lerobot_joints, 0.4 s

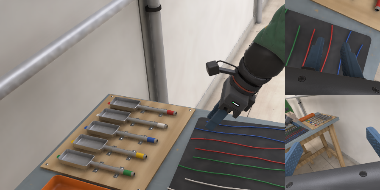R joints 92 70 -97 138 -17 -2 -74, 595 -95 1055, 39 92 -7, 92 -39 -5, 110. L joints -1 133 -42 130 38 -18 -79, 512 668 885, 52 19 -83, 36 -93 0, 30. Torso joints 563. Camera 128 1371 1461, 55 -65 -52, -80 -59 -11
{"right_j1.pos": 91.5, "right_j2.pos": 69.7, "right_j3.pos": -97.3, "right_j4.pos": 138.2, "right_j5.pos": -17.5, "right_j6.pos": -1.7, "right_j7.pos": -74.1, "right_grip.pos": 100, "left_j1.pos": -0.5, "left_j2.pos": 132.9, "left_j3.pos": -42.1, "left_j4.pos": 130.0, "left_j5.pos": 37.6, "left_j6.pos": -18.3, "left_j7.pos": -79.4, "left_grip.pos": 27, "t1.pos": 562.7}

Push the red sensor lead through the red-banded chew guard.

{"right_j1.pos": 91.4, "right_j2.pos": 69.7, "right_j3.pos": -97.3, "right_j4.pos": 138.2, "right_j5.pos": -17.5, "right_j6.pos": -1.7, "right_j7.pos": -74.1, "right_grip.pos": 100, "left_j1.pos": -2.2, "left_j2.pos": 128.6, "left_j3.pos": -41.4, "left_j4.pos": 128.5, "left_j5.pos": 34.1, "left_j6.pos": -19.8, "left_j7.pos": -80.4, "left_grip.pos": 11, "t1.pos": 562.8}
